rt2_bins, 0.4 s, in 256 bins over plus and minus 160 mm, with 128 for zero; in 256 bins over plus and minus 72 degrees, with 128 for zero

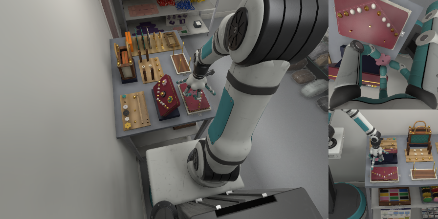R 455 -91 151, 0 1 -100, -82 58 1, 30, tips 0 -23 133, 111 -36 131, 14 19 132, -14 19 132, -108 -35 134. Base. Head -12 60. Camera 6 173 825, 49 -10 -87, -21 -98 0

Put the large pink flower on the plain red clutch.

0 126 122 94 128 128 137 209 128 128 128 128 128 128 128 128 128 128 128 128 128 128 128 128 128 128 128 128
